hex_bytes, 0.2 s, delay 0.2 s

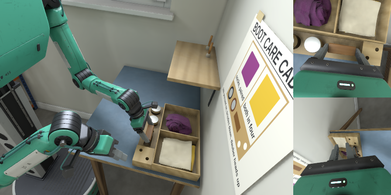R -51 527 293, 62 78 9, -75 56 35, 24. L 58 670 507, 48 87 -11, -23 1 -97, 89. Base. Camera 731, 5 66 75, 100 -7 0

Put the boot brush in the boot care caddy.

800800800800800800C937E980983A800800800486800800800
